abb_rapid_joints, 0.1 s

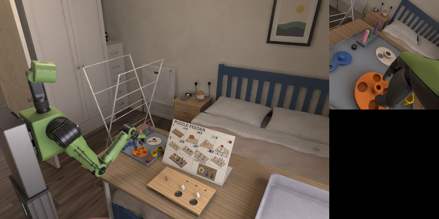R joints 20 -6 107 -90 -5, 558 -101 67, -1 5 -100, 99 11 0, 24, tips 15 20 125, 15 74 125, 6 44 74, -10 40 66. Torso joints 696. Base. Camera -285 -1142 995, 66 61 -44, 68 -74 -2
MoveAbsJ [19.6,-6.5,106.8,-89.8,-5.3], vmax, fine, tool0;
g_MoveTo 23.5;
Set_thumb [14.8,20.2,124.6];
Set_index [15.3,73.7,125.5];
Set_middle [5.9,43.8,74.4];
Set_ring [-9.9,40.1,65.9];
Set_torso [696.4];
Set_base [0.0,0.0,0.0];

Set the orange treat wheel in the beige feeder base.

MoveAbsJ [19.4,-6.4,106.7,-89.4,-2.7], vmax, fine, tool0;
Set_thumb [14.6,20.3,124.6];
Set_index [15.5,73.6,125.3];
Set_middle [5.9,43.9,74.5];
Set_ring [-10.6,40.1,66.1];
